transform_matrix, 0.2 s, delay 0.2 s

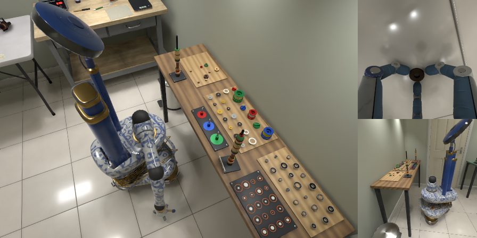R -115 -377 -1, 0 0 -100, -96 -28 0, 36, tips 0 -25 132, 22 13 132, -23 13 132. Base. Camera -251 -774 1760, 37 46 -81, 77 -63 -1
matrix: 0.285 -0.959 0.001 -0.115 -0.959 -0.285 0.003 -0.377 -0.003 -0.002 -1.000 -0.001; gripper: 0.036; thumb: 0.000 -0.025 0.132; index: 0.022 0.013 0.132; middle: -0.023 0.013 0.132
base: 0.000 0.000 0.000

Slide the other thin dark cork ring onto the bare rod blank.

matrix: 0.284 -0.959 0.001 -0.114 -0.959 -0.284 0.003 -0.376 -0.003 -0.002 -1.000 0.001; gripper: 0.024; thumb: 0.000 -0.021 0.131; index: 0.016 0.009 0.130; middle: -0.016 0.009 0.130
